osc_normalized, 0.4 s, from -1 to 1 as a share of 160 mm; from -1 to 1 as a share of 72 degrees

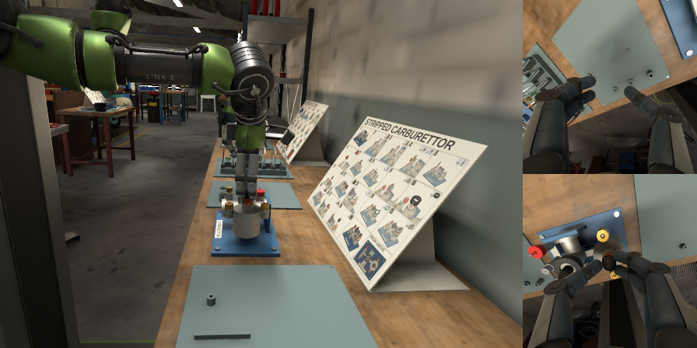R 412 -57 122, 0 -1 -100, -15 -99 1, 15, tips 0 -19 144, 12 13 147, -12 13 146. L 397 238 145, 15 18 -97, -62 -75 -24, 40, tips 0 29 146, 12 -28 146, -12 -28 146. Base. Camera 388 -641 331, 8 96 -28, 100 -7 6

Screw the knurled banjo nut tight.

[-0.010, -0.004, -0.003, 0.002, 0.001, 0.650, 0.80, 0.000, 0.009, 0.003, 0.000, -0.011, 0.001, 0.000, -0.010, 0.001, 0.000, 0.000, 0.000, 0.000, 0.000, 0.000, 0.36, 0.000, 0.000, 0.000, 0.000, 0.000, 0.000, 0.000, 0.000, 0.000, 0.000, 0.000, 0.000]
